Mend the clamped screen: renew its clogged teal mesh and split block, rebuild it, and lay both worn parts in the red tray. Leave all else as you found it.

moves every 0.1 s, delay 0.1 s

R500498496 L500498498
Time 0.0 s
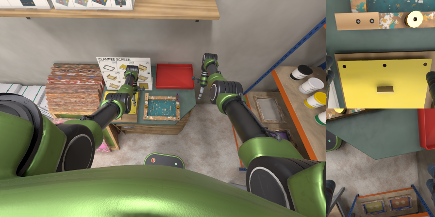C565 R569694379500600500514500599126t500425646i512574647m488574647e564607316 L446717379500600500486500401126t500575645i512426647m488426647e447628315 E508564

R500496496e500494502 L500497498
R500493496e500491502 L500493498e500491504
R500490496e500488502 L500491498e500488504
Re500489502 L500492498e500489504
hold
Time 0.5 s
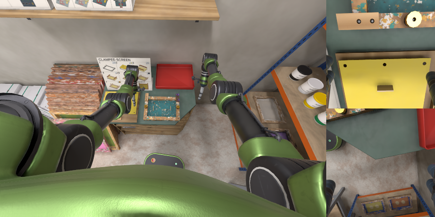C565 R569694379500600500514500599126t500425646i512574647m488574647e564607316 L446717378500600500485500401126t500575645i512426647m488426647e447628315 E508564

R500497496
hold
hold
B500499502
B502496511
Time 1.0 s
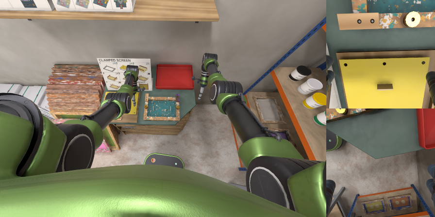C565 R569694379500600500514500599126t500425646i512574647m488574647e564607316 L446717379500600500485500401126t500575645i512426647m488426647e447628315 E508564

B506491526
B510485541
B512481553
B514478562
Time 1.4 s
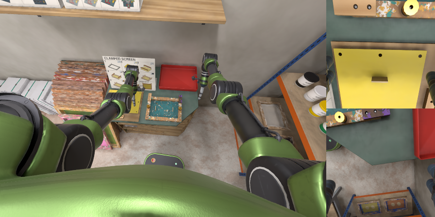C565 R569693380500600500514500599126t500425646i512574647m488574647e564607319 L446717379500600500485500401126t500575645i512426647m488426647e447628316 E508564

B516476568
B517474571
B516475571
B515477567
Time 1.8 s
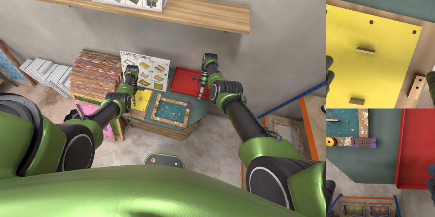C565 R569694379500600500514500599126t500425646i512574647m488574647e562607318 L446717379500600500486500401126t500575645i512426647m488426647e446628314 E508564

B514480558
B511483547
B507488535
B504493520
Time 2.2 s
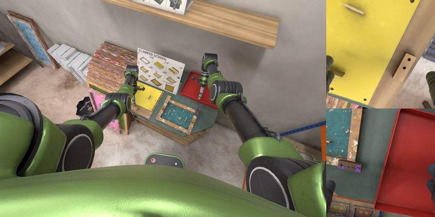C565 R569694379500600499514501599126t500425646i512574647m488574647e563607316 L446717378500600500486500401126t500575645i512426647m488426647e447628314 E508564

hold
hold
hold
hold
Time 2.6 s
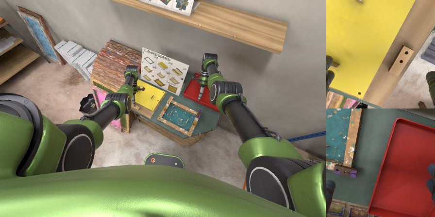C565 R569694379500600500514500599126t500425646i512574647m488574647e564608316 L446717378500600500486500401126t500575645i512426647m488426647e447628315 E508564

hold
hold
E494499
E476495
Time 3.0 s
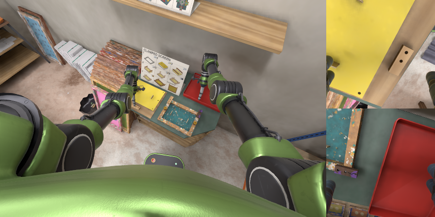C565 R569694379500600500514500599126t500425646i512574647m488574647e564607316 L446717379500600500486500401126t500575645i512426647m488426647e447628315 E508564

E455492
E447490
E459492
hold
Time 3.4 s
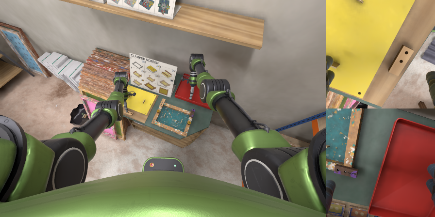C563 R543694388500600500497500600126t500425646i512574647m488574647e549608325 L421717367500600500503500400126t500575645i512426647m488426647e434629304 E498562

hold
hold
hold
hold
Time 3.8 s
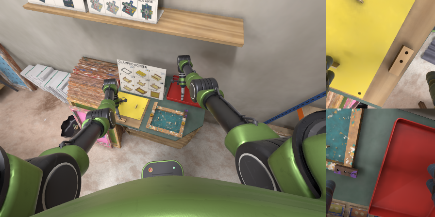C562 R534695390500600500492500600126t500425646i512574647m488574647e544608327 L415717362500600500508500400126t500575645i512426647m488426647e430629301 E495562

hold
R499500506507506501500t500503500i500497500m500497500 L505499500502507500500t500497500i500504500m500504500
R498502515513514502500t500512500i500489500m500489500 L510500503503516501500t500488500i500512500m500512500
R499504512514526502500i500488500m500488500 L519500502502528501500t500488500i500512500m500512500
R501505500510536503500t500511499i500489499m500489499 L526499498501538501500t500489500i500511500m500511500
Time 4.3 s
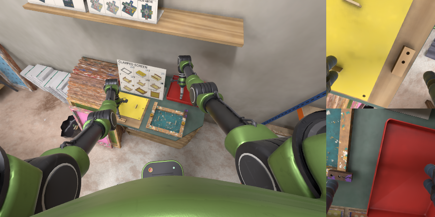C562 R534695395500599510506490599112t500435646i512564647m488564647e545615323 L417718363500600502492502400113t500566646i512436647m488436647e433631299 E495562

R504509481504545503500t500510499i500490499m500490499 L534497493498547500500t500489500i500511500m500511500
R505512465498550504500t500511500i500489500m500489500 L538496489497552500500t500489500i500511500m500511500
R506514449492552503500t500512500i500488500m500488500 L540496490497555500500t500489500i500511500m500511500
R507514440488550502500t500513500i500487500m500487500 L540497491498557500500t500489500i500511500m500511500
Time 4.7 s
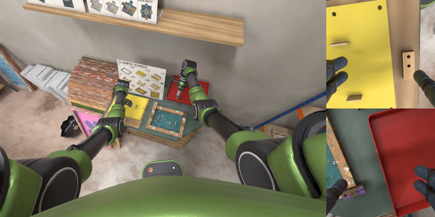C562 R535699386503599510559490580087t500447646i512552647m488552647e550632308 L429717361501600499438500421088t500553646i512449647m488449647e442638291 E495562

R507513439485547500500t500512500i500488500m500488500 L539498493499557500500t500489500i500511500m500511500
R507512444485545498500t500512500i500488500m500488500 L539498494499558500500t500489500i500511500m500511500
R506512453489546496500t500512500i500488500m500488500 L539499495499557499500t500489500i500512500m500512500
R505512459493548494500t500512500i500488500m500488500 L538499495499557499500t500489500i500512500m500512500
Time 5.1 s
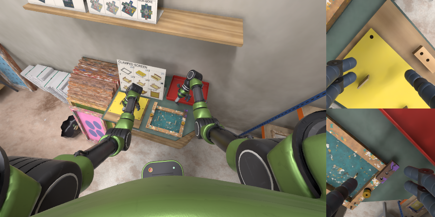C562 R537704367505600492592498538059t500462646i512537647m488537647e553643291 L443716360500600498402500478062t500540646i512461647m488461647e449644280 E495562

R504513463497549493500t500504500i500497500m500497500 L538499495499557498500i500507500m500507500
R504512464499550492500t500515497i500489498m500489498 L538498495500558498500t500490498i500507499m500507499
R504513464500550491500t500501500i500499500m500499500 L539498495500558498500t500497500i500503500m500503500
R503512465500550491500t500513497i500489498m500489498 L538498494500557498500t500491498i500507499m500507499
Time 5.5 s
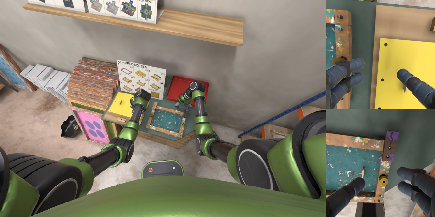C562 R539709353508598484596488473038t500473645i512528646m488528646e553651273 L458716358500600496415502553043t500530645i512470647m488470647e451649269 E495562

R503513465500550490500t500497501i500500501m500500501 L538498495500557498500t500481494i500515496m500515496
R503512466501549490500 L538499495500556497500t500496499i500504499m500504499
R503512469501545490500 L535499496500553497500t500506502i500497501m500497501
R503510473502539490500 L532499496500548497500
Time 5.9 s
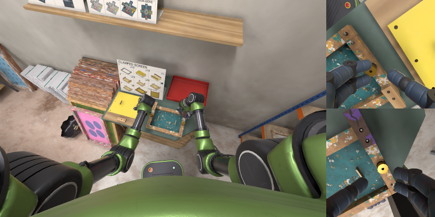C562 R540713343509598480569479431038t500472645i512527647m488527647e553654256 L469716357499600495458504591029t500522644i512477645m488477645e451651262 E495562

R502508479501530492500 L525499497500538497500t500507502
R501505484501522494500 L518499498500527498500
R500503491501513497500 L510499499500515498500
hold
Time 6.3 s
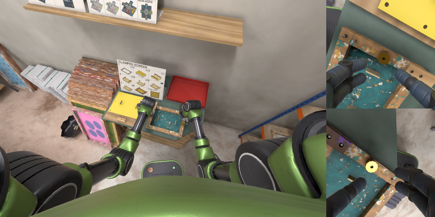C562 R541715338510597478544476413039t500471645i512528647m488528647e554654249 L476716357499600495494505600040t500529646i512472647m488472647e451652260 E495562

L501499499500502499500
hold
hold
hold
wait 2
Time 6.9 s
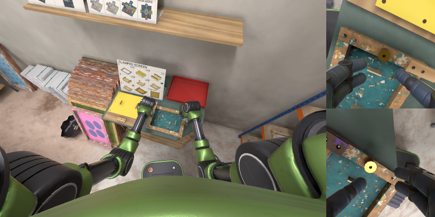C562 R541715337510597478542476413039t500471645i512528647m488528647e554654248 L477716357500600495496505600040t500529646i512472647m488472647e451652260 E495562

R500499498 L499499498
hold
hold
R500499498 L500500498
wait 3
R499508500t500502500i500498500m500498500 L499508500500501500500t500497500i500502500m500502500
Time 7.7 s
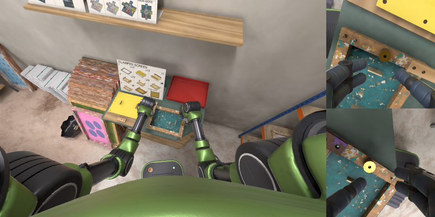C562 R541715337510597478542476413039t500471645i512528647m488528647e554654248 L477716356500600495496505600040t500529646i512472647m488472647e450652260 E495562

R499518501501501500500t500511497i500491498m500491498 L499518501t500489497i500508498m500508498
R498531502502502501500t500503500i500497500m500497500 L498531502499502500500t500496499i500503499m500503499
R498539503504503501500t500512497i500490498m500490498 L498538503499503500500t500488496i500510497m500510497
R498537503504503502500t500497502i500502501m500502501 L497536503t500503501i500498501m500498501
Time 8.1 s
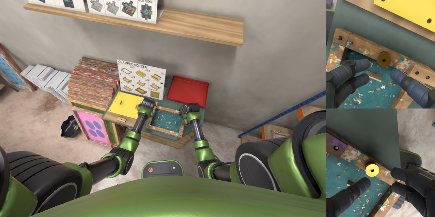C562 R541724338509597480541478411027t500478644i512522646m488522646e554654249 L476725357500600494498506600027t500522644i512478645m488478645e451651262 E495562

R498530502503503501500 L498529501499502500500t500504502
R499517500t500494502 L498517500
R499508499 Li500498501m500498501
hold
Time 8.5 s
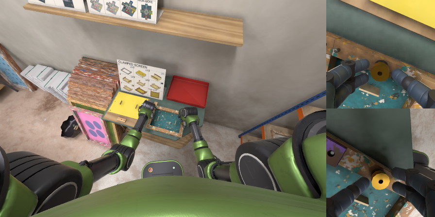C562 R540732338508598482539480410032t500475646i512524647m488524647e553654249 L475732358500600493500507600033t500525646i512476646m488476646e452650265 E495562

L500500499
hold
hold
R500499500501499500500t500509500i500492500m500492500 L500499499500499500500t500491500i500509500m500509500
R500499500501497500500t500503499i500498499m500498499 L500499499500498500500t500497499i500502499m500502499
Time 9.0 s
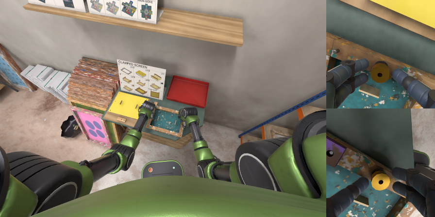C562 R540732339508598482539480410030t500476646i512523647m488523647e553654249 L476733358500600493499507600031t500524646i512477647m488477647e452650265 E495562

R500499499500496500500t500510497i500492498m500492498 L500499499500497500500t500490497i500507498m500507498
R500499498500495500500t500501500i500495500m500495500 L500499499500495500500t500495500i500505500m500505500
R500499498500489500500t500499501i500497501m500497501 L499499499500489500500t500497501i500503501m500503501
R500499498500480500500i500502501m500497501 L499499498500480500500t500503501i500503501m500503501
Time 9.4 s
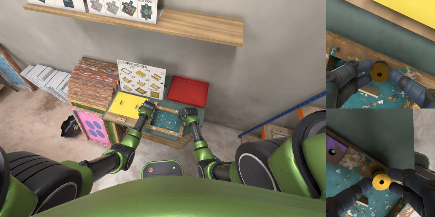C562 R540732338509598483545481413021t500479645i512517646m488517646e554654249 L476732358500600493493507599019t500518646i512482647m488483646e452650265 E495562

R499500498500465500500t500502500i500499500m500499500 L499500498500464500500t500498500i500501500m500501500
R499500497500451500500t500511496i500492497m500493497 L499500498500450500500t500489496i500507498m500507498
R499499497500440500500t500519492i500486495m500488495 L499499500501440500500t500481492i500512495m500512495
R499499497500435501500t500521491i500484494m500486494 L498499499501436501500t500479491i500514494m500513495
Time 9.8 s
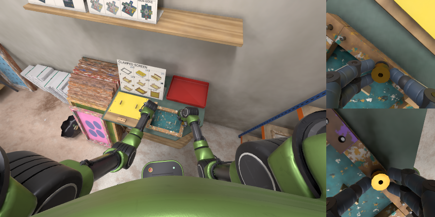C562 R540732338516598488576480438017t500481645i512516646m488514646e553654250 L476733358504600493453508588017t500518646i512483647m488485646e455649269 E495562

R499499497500434501500m500488495 L498499499501434501500t500486494i500512495m500509496
R500498497500433501500m500487495 L499498498500433501500
R501498497500433500500 L499498498500433501500t500485494i500514495m500510496
R501498497499433500500 L499498498500433500500t500482492i500515494m500512495
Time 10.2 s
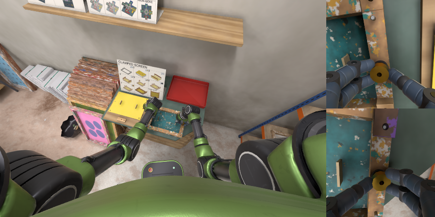C562 R540732337519598505596480520014t500482644i512515646m488513645e553654254 L475733357507600499402508520016t500517645i512483646m488486646e459644279 E495562

R501499498499433500500 L499498498500433500500t500480491i500517493m500513494
R501499498499434500500 L500498498499433500500m500513495
R502498498499434500500 L500498498499433500500
R502498499500434500500 L501498498499433500500
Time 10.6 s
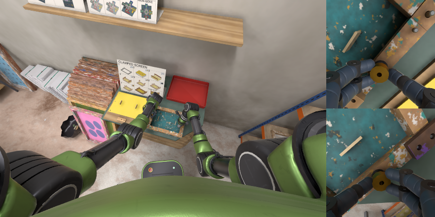C562 R541732337512598516561480576014t500483644i512515646m488513645e553654259 L475733357506600504412508453015t500517645i512484646m488486645e461636291 E495562

R502499499500433500500 L501498498499433500500
R502499500500433499500 L501498498500433499500
R502499500499433499500 L501498499500433499500
R501498500499433499500 L501498499500433499500
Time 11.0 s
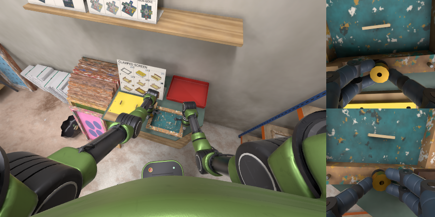C562 R541732337497598520489480597014t500483644i512515646m488513645e552653260 L475733356501600507471507405015t500517645i512484646m488486645e459633297 E495562

R501499500500433499500 L502498500500433499500
R501499501500433499500 L502498500500433499500
R500499501500433499500 L502498500501433498500
R500499501500434499500 L501498501501432498500
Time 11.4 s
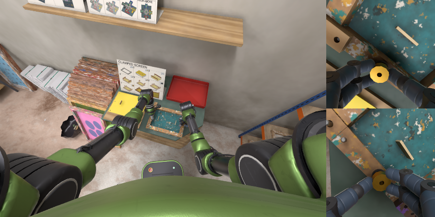C562 R541732338484598512423480560014t500483644i512515646m488513645e551654259 L475733356495600506547507412015t500517645i512484646m488486646e454637291 E495562

R499499501500434500500 L501498501501432499500
R499499501500434500500 L501498501501433499500t500483493i500515494m500511496
R499499500501434500500 L501498500501434499500t500481492i500517493m500513495
R499499500501437499500 L501498500501437499500
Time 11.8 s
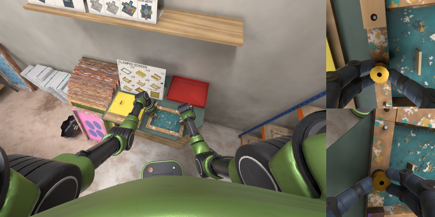C562 R541732339481598495404480479014t500483644i512515646m488513645e552654255 L476733357492600501598508482015t500517645i512484646m488486646e450645279 E495562

R499499500501446499500 L500498500501446499500t500483493i500516494m500511495
R499499499501458499500 L500498500501458499500t500481492i500517493m500513495
R499499499501474500500 L500498499501474499500
L500498499
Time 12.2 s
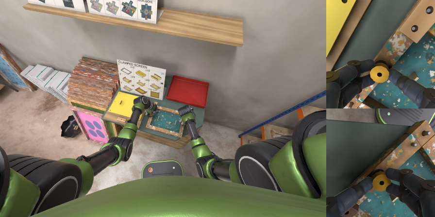C562 R541732339486598487427481434014t500483644i512515646m488513645e553654252 L476733357493600497594507533015t500517645i512484646m488486646e449648271 E495562

hold
hold
hold
R500499498500500500500
Rt500510496i500492497m500492497 Lt500489496i500510496m500507497
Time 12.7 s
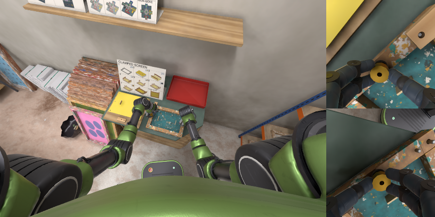C562 R541732339487598486432481429014t500483644i512515646m488513645e553654251 L476733357494600498592507539015t500517645i512484646m488486646e449649270 E495562

R500498498500501500500t500501500i500499500m500499500 L500498499500502500500t500499500i500501500m500501500
R500497498500507500500t500499500i500501500m500501500 L500498499500507500500t500501500i500499500m500499500
R500497498500516500500t500498500i500503500m500503500 L500498499500516500500t500502500i500498500m500497500
R501497499500529500500t500497500i500504500m500504500 L500498498500529500500t500503500i500497500m500496500
R501497498500544500500i500504500m500504500 L499498498500544500500t500505500i500496500m500493500
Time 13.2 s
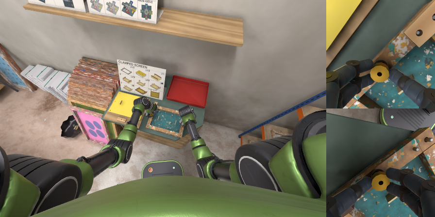C562 R541732339485598488424481438020t500479645i512517646m488516646e553654252 L476732357493600498596507528020t500519645i512481647m488484646e449648273 E495562

R502498498500556500500t500498500i500503500 L500499498500556500500t500505500i500496500
R502500498500564500500t500499499 L500499498500563500500t500503500m500495500
R502500497500567500500t500499500i500502500m500503500 L500499498499567500500
R501500497500568500500i500503500m500504500 L500498498499568500500
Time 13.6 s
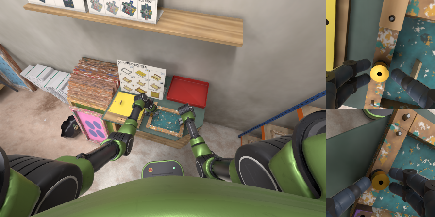C562 R541732338480598502402480507025t500477644i512520646m488519646e552654256 L476732357493600504589508455030t500524645i512477647m488477646e451643283 E495562

R500499496499568500500t500499501 L500498498499568500500
R499500496499568500500 L500498497499568500500
R499499496499568500500 L499498497499568501500
R499499497499568500500m500501500 L498498497499568501500
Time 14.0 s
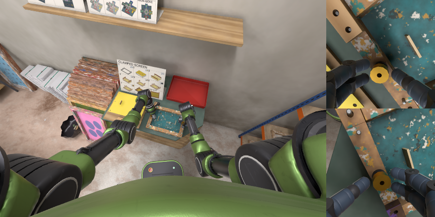C562 R541732338486598514430480569029t500476645i512523646m488522646e552654259 L476732357498600508538508408030t500524645i512477647m488477646e455635294 E495562

R498499497499568500500 L498498498499568501500
R497499498499568500500 L498498498499568501500
R497499499499568500500 L498498499500569501500
R498499499500568500500 L498499499500569501500
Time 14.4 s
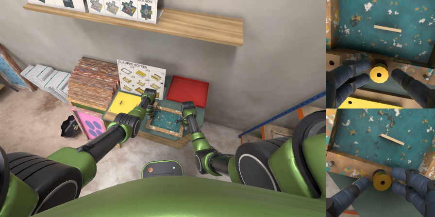C562 R540732337503598519511480597030t500476645i512523646m488523646e552653260 L475732357504600506451508413030t500524645i512477647m488477646e460633295 E495562

R498499499500568501500 L498499499500569501500
R498499500500569501500 L499499499500568501500
R498499500500569501500 L499499500500568501500
R498499501500569501500 L499499501501568500500
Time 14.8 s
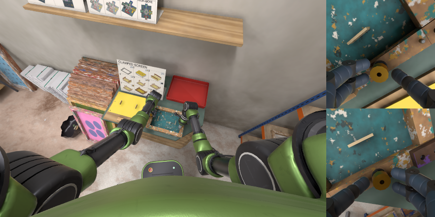C562 R540732338515598513572480566030t500476645i512523646m488523646e553654257 L475732357507600502406508467030t500524645i512477647m488477646e461639286 E495562

R498499501500568501500 L499499500501568500500
R499499501500566501500 L500499500501567500500
R499500501500561500500 L500499500501561501500
R499500501501551500500 L500500500501551501500
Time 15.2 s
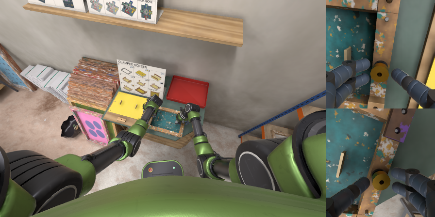C562 R540732338519598498598481494030t500476645i512523646m488523646e553654254 L475732358507600496411508544030t500524645i512477647m488477646e457646275 E495562

R499501500501537500500 L500500500501538500500
R500501500501523500500 L500500500501524499500
R500501500501513500500 L500500499501513499500
hold
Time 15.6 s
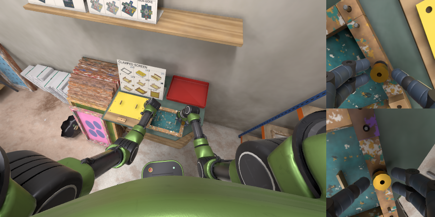C562 R540732339517598491587481454030t500476645i512523646m488523646e553654252 L475732358504600494437507578030t500524645i512477647m488477646e455648270 E495562

L500500499
R500500498500500500500
hold
hold
R500499499500499500500t500507500i500493500m500494500 L500499499500499500500t500493500i500508500m500506500
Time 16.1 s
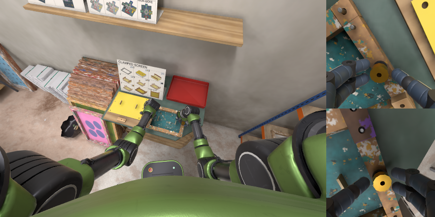C562 R540732339517598491585481451030t500476645i512523646m488523646e553654251 L475732358504600494440507579030t500524645i512477647m488477646e455648270 E495562

R499499499500497500500t500502499i500499500m500500501 L500499499500497500500t500499500i500502500m500500501
R499499499500496500500t500508498i500494499m500494499 L499499499500496500500t500492498i500507498m500506499
R499499499500495500500t500505500i500496500m500496500 L499499499500495500500t500495500i500505500m500504500
R500499499500489500500t500503501 L499499499500489500500t500496500
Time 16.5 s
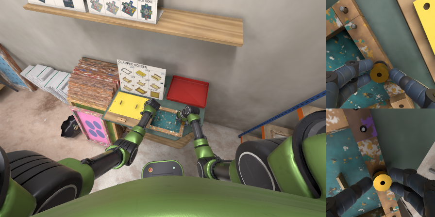C562 R540732339517598491587481455020t500482645i512518646m488519646e553654252 L475732358505600494436507577020t500518645i512483646m488481646e455648270 E495562

R500499498500480500500t500497501i500502501m500496501 L500499498500480500500t500501501i500499501m500499501
R500500497500465500500t500506498i500496499m500496499 L499500498500465500500t500493497i500505498m500506498
R500500497500451500500t500515493i500490496m500491496 L499500498500451500500t500485493i500510495m500512495
R500500497500441500500t500516493i500489496 L499500498500440500500t500480491i500514494m500515494
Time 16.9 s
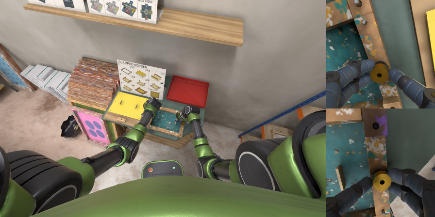C562 R540732338519598498597480488017t500482645i512518646m488515646e553654253 L475732358507600497414508550016t500517644i512485646m488483646e457646275 E495562

R500499497500436500500t500515493i500488495m500492496 L499499497500436501500t500482492
R501499497500434500500t500516493i500486495m500491497 L500498497500434501500t500484494i500512496m500512496
R501498497499433500500t500517492i500484494m500489496 L500498497499433501500t500482492i500514495m500514495
R501498498499433500500 L500498497499433500500
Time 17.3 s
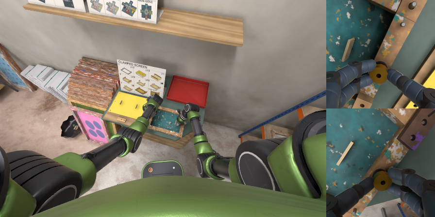C562 R540733338516598513578480559015t500484644i512518646m488515645e553654257 L475732357507600503403508475014t500516644i512485645m488484645e461640286 E495562

R502498498499433500500t500518493m500488496 L500498497499433500500
R502498498499433500500i500483494 L500498497499434500500
R502498499499433499500 L501498498499433500500
R501499499500433499500 L501498498499433499500
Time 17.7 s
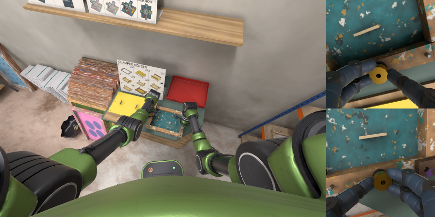C562 R541732337500598520503480598015t500484644i512518646m488515646e552653260 L475732357503600507458507409014t500516644i512485646m488484645e460633295 E495562

R501499500500433499500 L501498498500433499500t500484494i500512496m500512496
R501499500500433499500 L501498498500433499500t500483493i500513495m500514495
R501498500500433499500 L501498498500434500500
R501499500500433499500 L501498499500434499500t500483492i500514494
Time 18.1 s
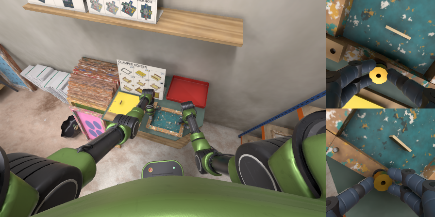C562 R541732338487598515440480578015t500484644i512518646m488515646e551653260 L476732357498600507526508404014t500516644i512485646m488484646e456635294 E495562

R500499501501432499500 L501498499500433499500
R500499501501432499500 L501498499500433499500
R500499501501432499500 L500498499500433499500
R500499501501433499500 L500498499500433499500
